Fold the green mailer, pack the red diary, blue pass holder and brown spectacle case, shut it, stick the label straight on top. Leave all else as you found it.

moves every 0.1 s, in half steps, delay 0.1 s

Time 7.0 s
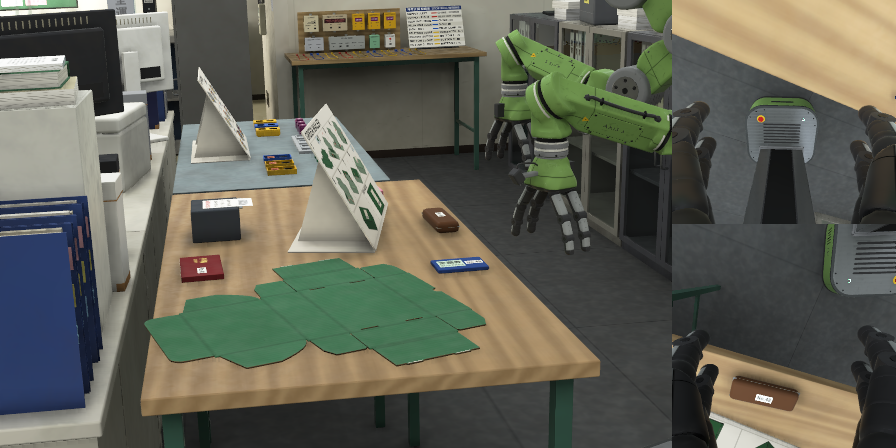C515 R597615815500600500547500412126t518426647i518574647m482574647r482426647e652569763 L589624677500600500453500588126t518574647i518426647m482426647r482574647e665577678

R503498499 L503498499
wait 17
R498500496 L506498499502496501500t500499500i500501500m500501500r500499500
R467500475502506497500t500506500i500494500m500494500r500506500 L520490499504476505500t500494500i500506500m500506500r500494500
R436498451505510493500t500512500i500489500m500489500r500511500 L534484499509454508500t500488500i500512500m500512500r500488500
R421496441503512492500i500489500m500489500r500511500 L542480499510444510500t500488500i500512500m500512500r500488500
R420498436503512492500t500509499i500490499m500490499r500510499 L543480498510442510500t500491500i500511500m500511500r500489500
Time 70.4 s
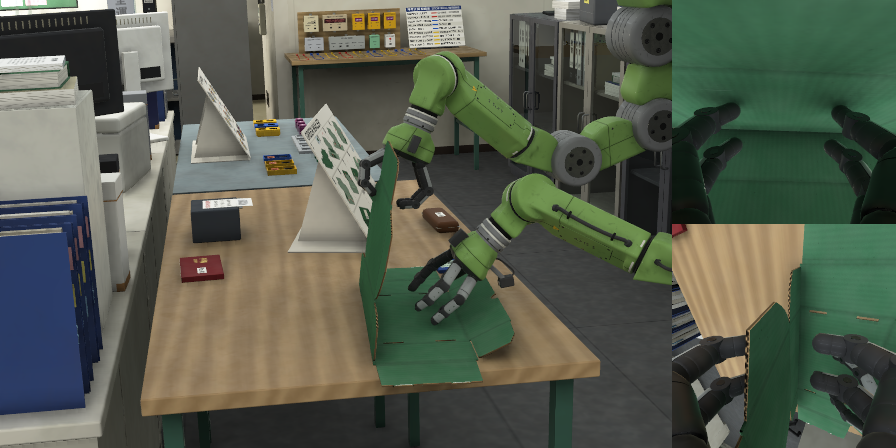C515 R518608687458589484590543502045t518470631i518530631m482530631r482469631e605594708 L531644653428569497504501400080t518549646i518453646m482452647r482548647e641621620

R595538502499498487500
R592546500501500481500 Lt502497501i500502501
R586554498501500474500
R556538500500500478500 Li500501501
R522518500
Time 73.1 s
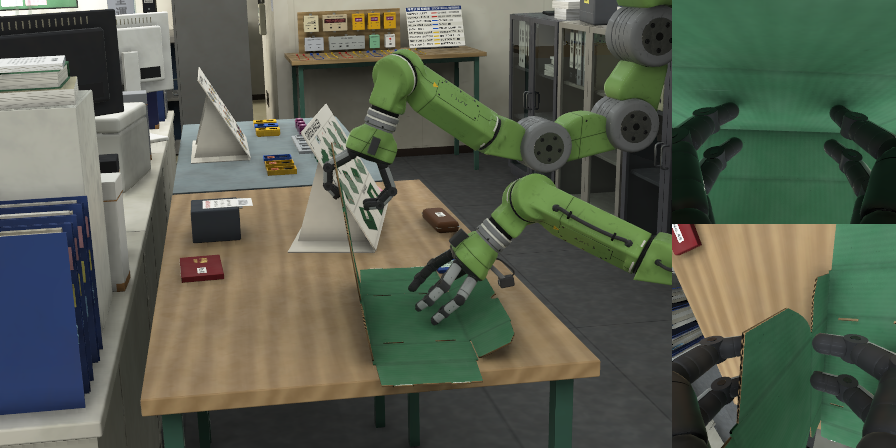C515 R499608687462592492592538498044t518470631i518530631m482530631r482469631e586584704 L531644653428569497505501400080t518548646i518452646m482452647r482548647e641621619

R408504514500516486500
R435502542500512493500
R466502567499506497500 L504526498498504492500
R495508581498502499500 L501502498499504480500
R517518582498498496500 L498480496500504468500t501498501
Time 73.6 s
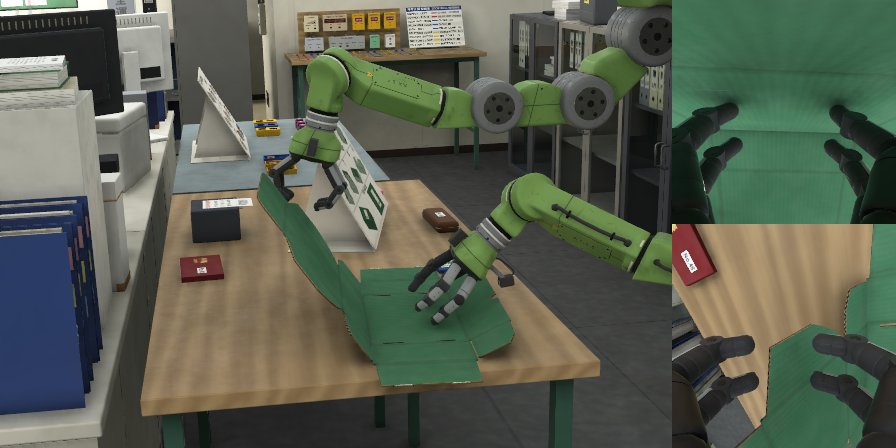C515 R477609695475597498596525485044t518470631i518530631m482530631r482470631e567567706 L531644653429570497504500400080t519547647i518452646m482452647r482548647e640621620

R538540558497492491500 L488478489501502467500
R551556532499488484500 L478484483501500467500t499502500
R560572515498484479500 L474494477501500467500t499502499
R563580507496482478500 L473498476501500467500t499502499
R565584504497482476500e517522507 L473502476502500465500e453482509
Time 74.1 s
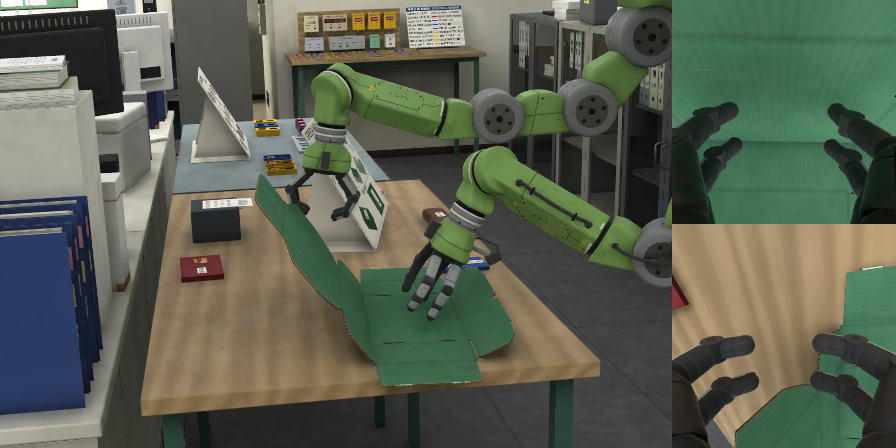C515 R484619708484598495598516491044t518470631i518530631m482530631r482470631e571574714 L528642650451587498503500400078t519546648i518452647m482452647r482548647e623616625

R557572502498484479500e514514505 L471502478501500467500e416464510
R533540501 L470500477500500464500e414456509
L471500478499500466500e416450506
R503498499501500498500 L474502477501500467500e421448502
L477504477500500471500e430450500
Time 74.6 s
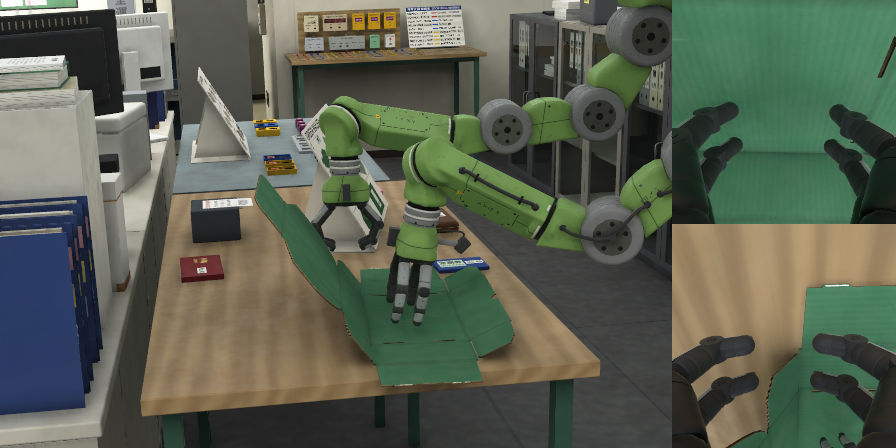C515 R497636709500600491600501503044t518470631i518530631m482530631r482470631e575578715 L521643644480598499503500400080t519548647i518452647m482452647r482548647e602606627

R503498499 L485514483501500481500e452464499
L492524490501500488500
L498530496
L503528499
L506526499
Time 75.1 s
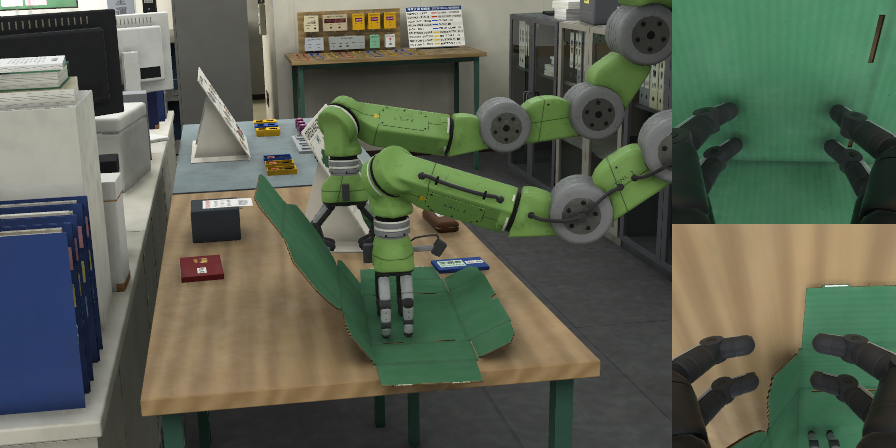C515 R497636709501600492600500503044t518470631i518530631m482530631r482470631e575578715 L516647640501600500503500400080t519548647i518452647m482452647r482548647e591598626

hold
hold
hold
R506538492
R515570481 Lt499501500m500498501r500498501
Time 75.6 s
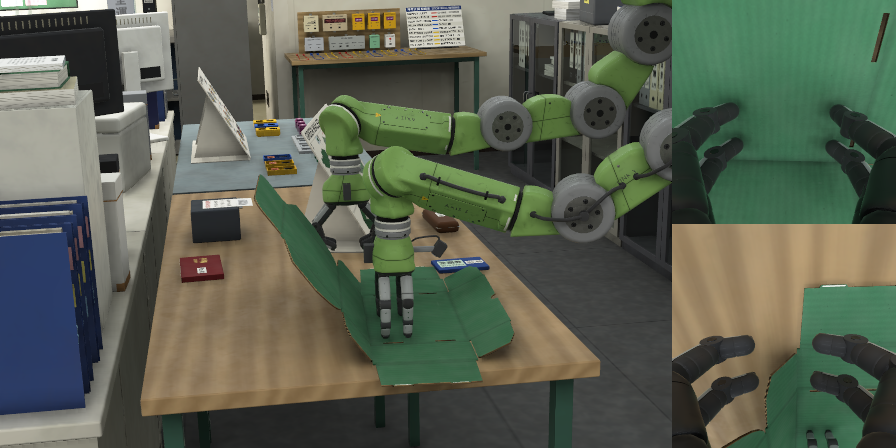C515 R498636709500600492600500503044t518470631i518530631m482530631r482470631e574577715 L516647640499600500503500400079t519548647i518452646m482453646r482549646e591598626

R521562459 Lm500498500
R525530442 Li500499501
R551510450 Lr500497501
R574502466
R581496466r500500499 Li500499501
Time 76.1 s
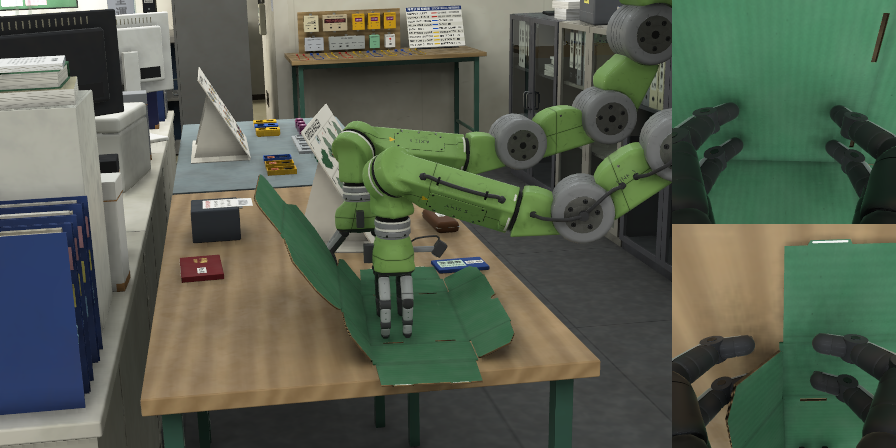C515 R503647700500600492600500503044t518470631i518530631m482530631r482469631e582587710 L516647640499600500503500400079t518548647i518452646m482453646r482549646e591598626

R578492454 Lm500498501r500497502
R555496434r500502499 Lt501500500
R527500419r500503499 Li500498501m500497501
R505508419
R491516428 Lr500496501
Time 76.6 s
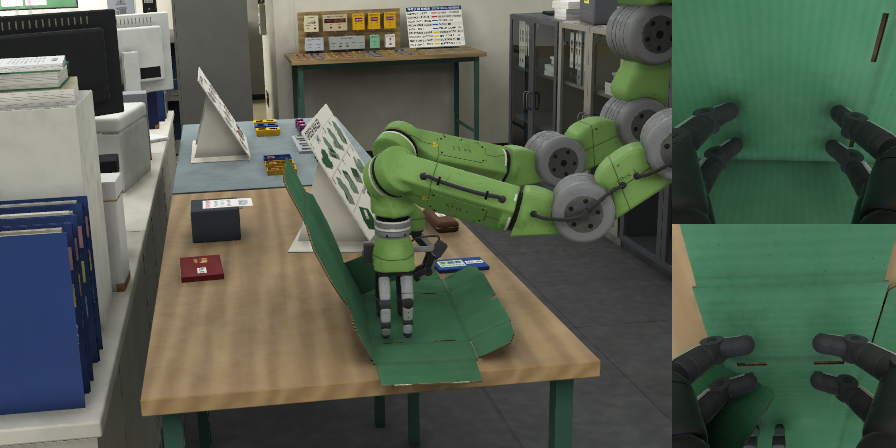C515 R522646685500600492600501503044t518470631i518530631m482530631r482469631e596594706 L516647640499600500503500400080t519548647i518452646m482453647r482549646e590598626

R479522449
R480518469
R513486485499500502500 Li500499501
R553454490499500504500
R579452494503500514500 Lm500498500r500497502
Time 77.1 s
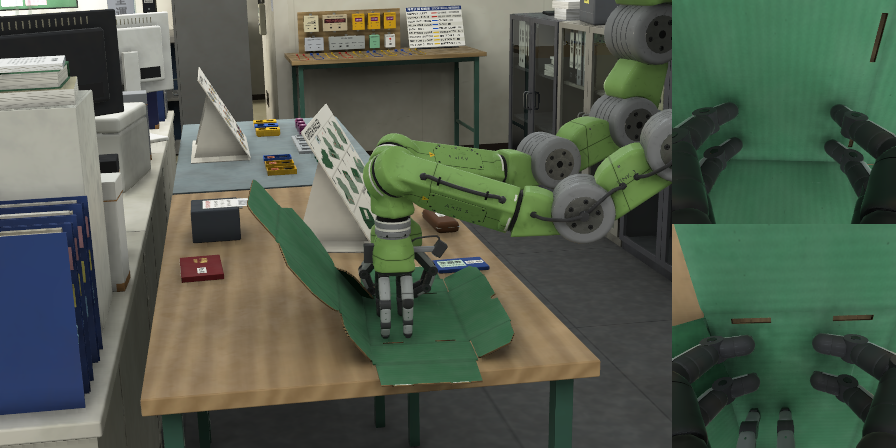C515 R521648673500600492600500503044t518470631i518530631m482530631r482471630e594594701 L516647640499600500503501400080t519548647i518452646m482452647r482548646e591598626

R595468495507500522500r500499501
R603480495509500526500
R603488498511502527500
R597504501508502520500
R587522501505500511500
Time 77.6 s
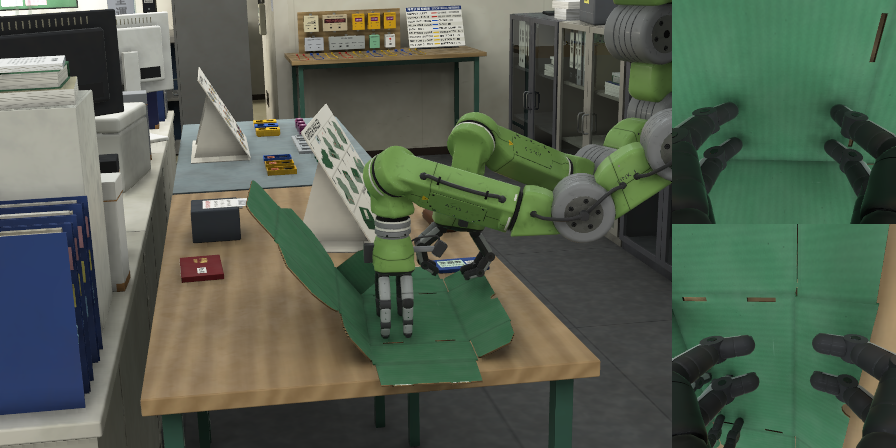C515 R543639672482598496598518503044t518470631i518530631m482530631r482470631e623602706 L516647640499600500503500400080t519548647i518452647m482452647r482548647e590598627

R550536501
R513540502 Lr500497501
R478532500 Li500499501
R458518498500500500500
R451488498
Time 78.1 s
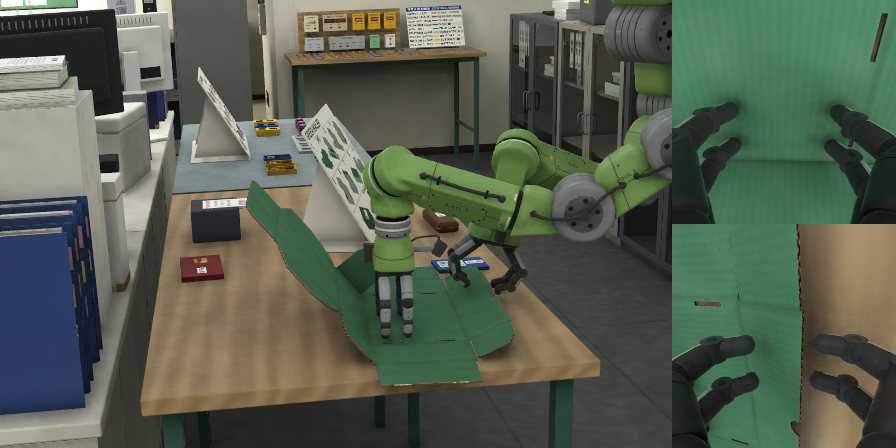C515 R556646672474597499597526503044t518470631i518530631m482530631r482470631e634606711 L516647640499600500503500400080t519548647i518452647m482451647r482548647e590598627

R452462499
R446452501 Lm500500499
R435456499m500499499
R425472500 Lm500501500
R419488498i500496499m500496499 Li500500501
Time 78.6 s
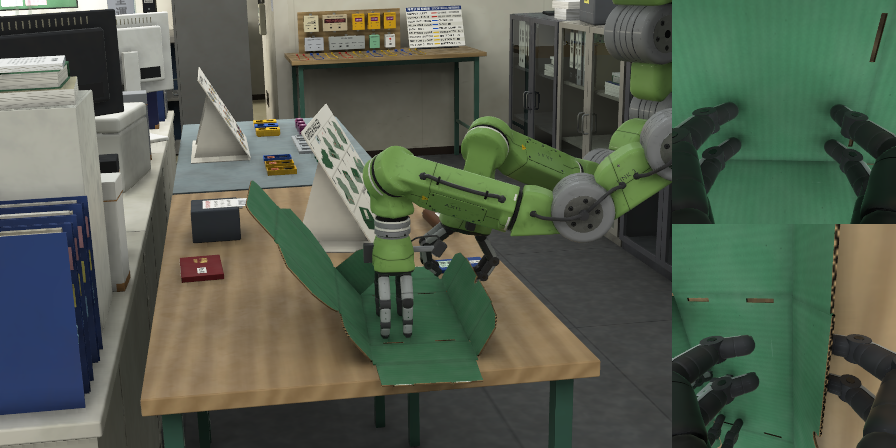C515 R542639672474597499597526503047t518470631i518533632m482534632r482470631e622603706 L516647640499600500504500400080t519548647i518452647m482451646r482548647e590598627

R425508497i500495498m500495498
R440518500m500494498
R496504517499500497500i500494498m500494498
R554488535500500493500m500495499 Lr500497501
R574498555499500484500m500497500
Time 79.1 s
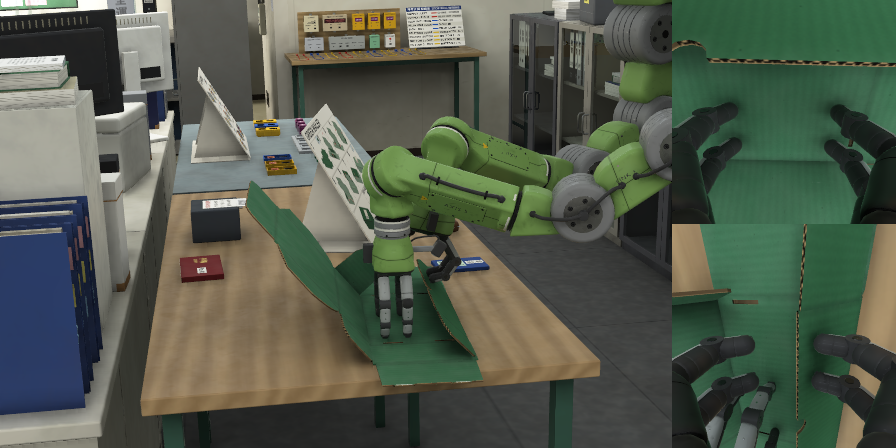C515 R527639672475597499597525503045t518470631i518531630m482531630r482470631e611600702 L516647640499600500504500400080t519548647i518452647m482452647r482548647e590598627

R562518572497500476500
R539534585495500472500
R515542591491500474500i500501501m500500501
R490536578491500482500i500502501m500502501
R465526554495500487500
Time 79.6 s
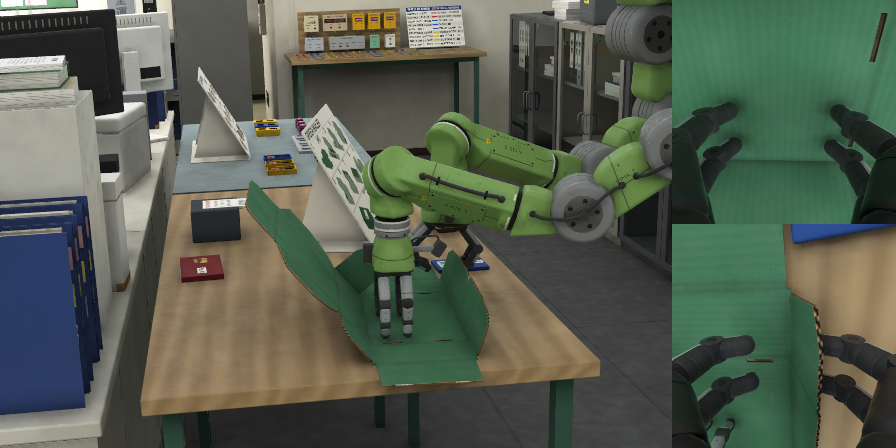C515 R541642690492600496600508503042t518470631i518528630m482528630r482470631e618600710 L516647640499600500504500400080t519548647i518451647m482452647r482548647e590598626

R435510514497500493500
R416498474i500501500m500501500 Li500501501
R428490439
R453492417
R482502410m500498499
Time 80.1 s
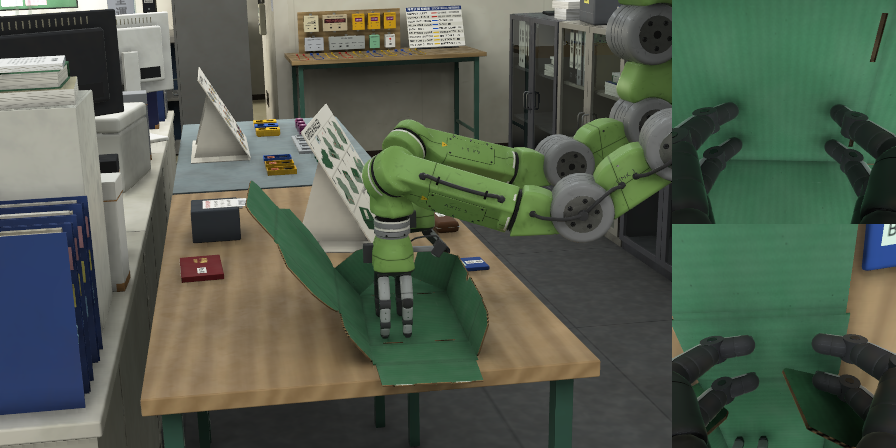C515 R527646695501600491600500503044t518470631i518530630m482532631r482470631e601596709 L516647640499600500504500400080t519548647i518452646m482452647r482548647e590598626

R504514416
R520524439
R523526460500500500500m500499500r500500499
R501520467509500501500 Lm500501500
R479516464517500500500r500499499
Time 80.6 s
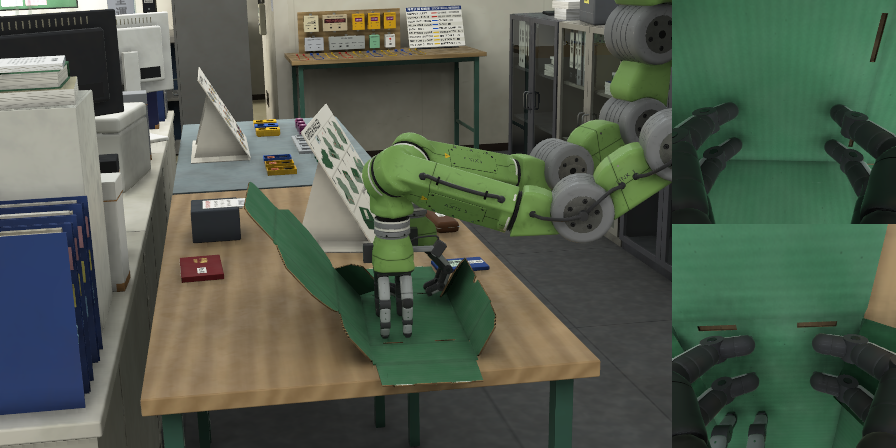C515 R527650674500600492600500503044t518470631i518530630m482530630r482470631e599597702 L516647640499600500504500400080t519548647i518452646m482452647r482548646e590598627

R476520471r500499500 Lr500496501
R487524487504500501500m500501501
R497524498t500498501
R502524501i500500502r500498502
Rr500497502
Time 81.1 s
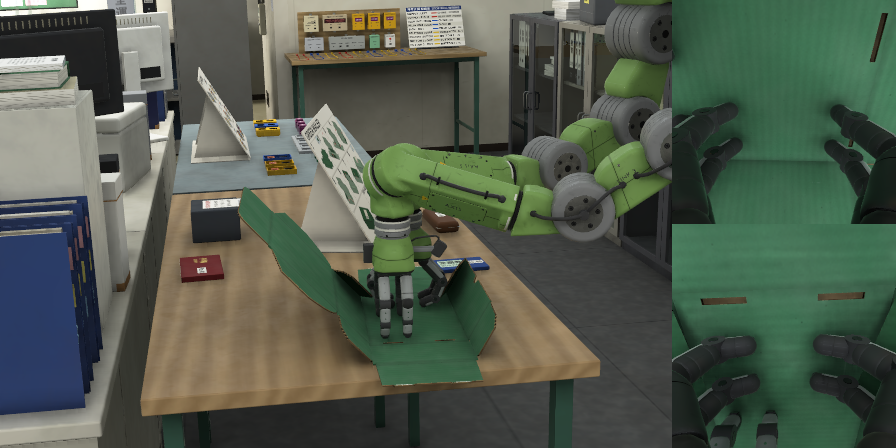C515 R523652669500600500600500503043t518471630i518530629m482530629r482471629e594595697 L516647640499600500504500400080t519548647i518452646m482452647r482548646e590598627

Rt500497502i500500503m500501503
Rm500502503 L508518498t500498500i500503501m500503500
Rt500496502m500502504r500496503 L507486497499504497500t500492495i500509495m500508494r500491495
Ri500500504 L506452495499508497500t500489490i500512490m500512488r500488489
Ri500500504m500502504r500495503 L509442484502530501500t500490489i500512487m500513485r500488486
